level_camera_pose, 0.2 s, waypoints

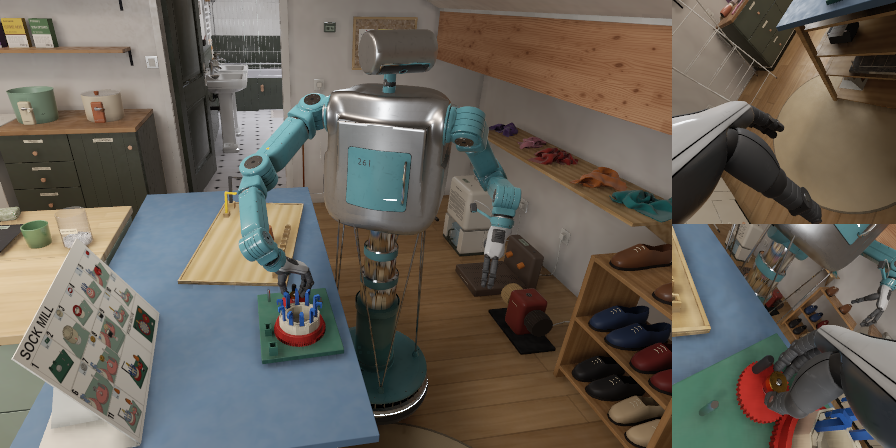R -105 738 1013, 0 100 0, 87 0 49, 26, tips 15 26 124, 24 69 125, 6 67 126. L 456 705 1093, 2 99 15, 29 -14 94, 96, tips 15 12 123, 21 -106 124, 4 -106 125. Base. Camera 794, 1 45 89, 100 -1 0
R474684503500600500587500549026t500500500i500500500m500500500 L614676523502599515529486594096t500500500i500500500m500500500 B500500500

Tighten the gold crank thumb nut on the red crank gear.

R474684503500600500587500549022t500499500i500495500m500494500
